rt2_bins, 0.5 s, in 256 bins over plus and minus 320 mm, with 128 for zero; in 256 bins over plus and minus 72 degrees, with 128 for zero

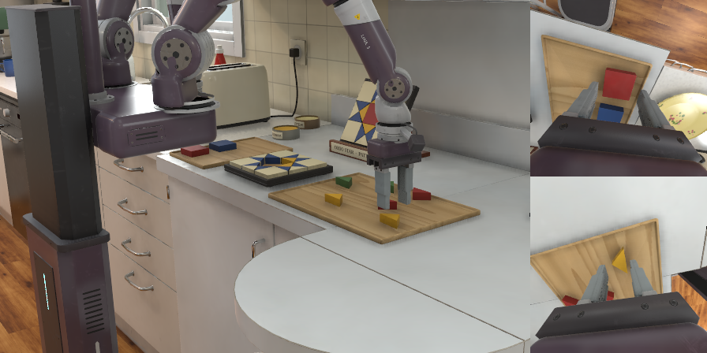R 353 -468 57, 0 -1 -100, -99 11 0, 40. L 343 310 59, 1 0 -100, -5 100 0, 70. Base. Camera -617 -1460 499, 54 80 -27, 82 -57 -4

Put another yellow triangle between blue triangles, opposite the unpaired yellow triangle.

0 128 128 120 128 127 128 145 128 128 128 128 128 128 65 128 128 128
